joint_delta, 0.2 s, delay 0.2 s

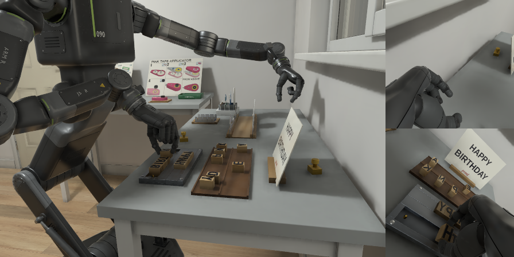R joints 13 37 -64 131 -11 -80 62, 301 -86 43, 10 1 -99, 98 17 10, 14, tips 15 26 124, 15 66 125, 7 45 62, -10 43 56, -22 42 51. L joints 62 48 -64 53 116 -57 -24, 584 320 132, -18 -48 -86, -94 34 0, 19, tips 15 -23 124, 15 -70 125, 6 -44 75, -10 -40 66, -21 -39 60. Torso joints 313. Base. Camera 674 -733 292, -39 88 -25, 92 40 -4

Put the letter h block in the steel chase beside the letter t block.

R503506506490526512496486t501515496i503486496m500500500r500500500l500500500 L500500500500500500500501t500500501i500500500m499500499r500500500l501500499 B500500500
